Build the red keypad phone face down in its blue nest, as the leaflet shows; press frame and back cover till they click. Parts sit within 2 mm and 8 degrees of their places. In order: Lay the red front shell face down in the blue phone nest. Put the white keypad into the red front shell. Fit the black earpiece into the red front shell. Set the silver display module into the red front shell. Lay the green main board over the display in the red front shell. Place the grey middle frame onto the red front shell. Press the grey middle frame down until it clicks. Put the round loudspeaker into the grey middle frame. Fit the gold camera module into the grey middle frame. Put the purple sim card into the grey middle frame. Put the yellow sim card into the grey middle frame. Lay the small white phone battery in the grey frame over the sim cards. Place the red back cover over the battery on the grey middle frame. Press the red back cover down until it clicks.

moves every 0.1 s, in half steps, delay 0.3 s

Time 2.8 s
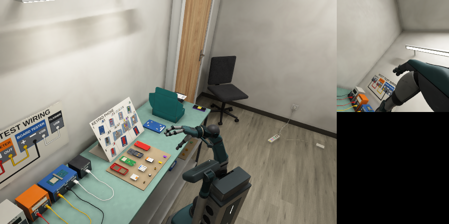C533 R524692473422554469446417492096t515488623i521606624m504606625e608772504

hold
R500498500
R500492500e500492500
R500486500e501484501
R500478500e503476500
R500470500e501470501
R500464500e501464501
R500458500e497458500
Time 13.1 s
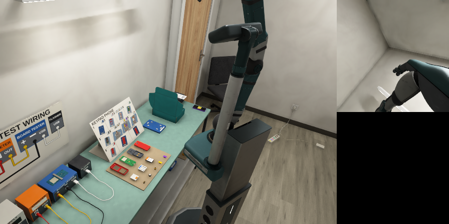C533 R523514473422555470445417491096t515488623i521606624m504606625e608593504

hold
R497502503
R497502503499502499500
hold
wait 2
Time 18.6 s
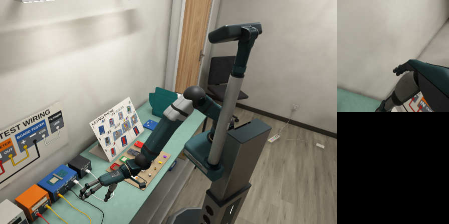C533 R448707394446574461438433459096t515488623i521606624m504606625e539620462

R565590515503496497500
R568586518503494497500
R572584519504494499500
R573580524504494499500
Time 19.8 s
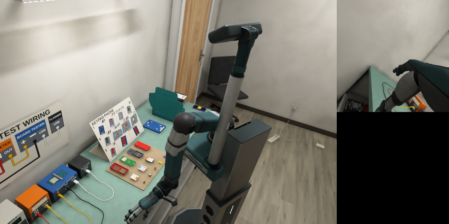C533 R488757405453579460440438449096t515488623i521606624m504606625e531645447

hold
hold
hold
hold
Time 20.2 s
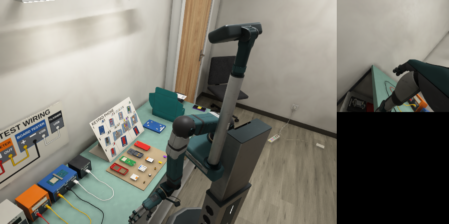C533 R491760407453579460441439448096t515488623i521606624m504606625e531648446

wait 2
Rt500499500i500502500
Rt500493497i500508496m500504498
Rt500485492i500515491m500513492
Rt501480487i500521485m500520487
Rt500482486i500519487m500519486
Rt500489490i500513489
Ri500506493m500506494
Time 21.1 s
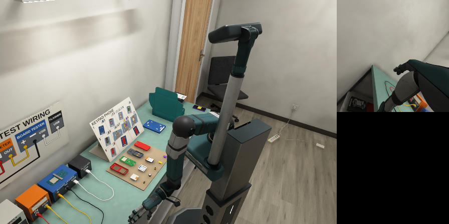C533 R491760406454579460441439448096t515478619i521613621m504614621e531648446

Rt499498498i500502497
Rt500499499
B500500498
B500500492
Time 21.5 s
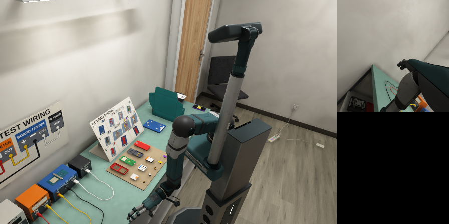C533 R491760407454579460441439448096t515464607i521630608m504629609e531648446

B500500483
R499498501500500500500 B500500473
B500500464
R500500503 B500500455
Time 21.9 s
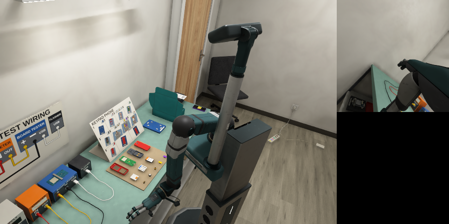C533 R490760408453579461440439449096t515464606i521630607m504630608e531648447

B500500448
B500500441
B500500434
B500500428
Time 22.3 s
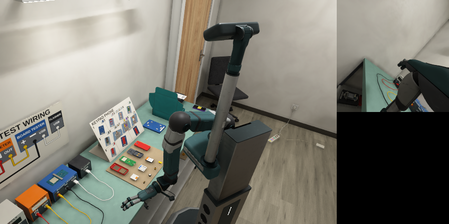C533 R482760421449579466434439456096t515464606i521630607m504630608e527647454

R500500503 B500500424
B500500421
R500500503500500500500 B500500418
B500500415
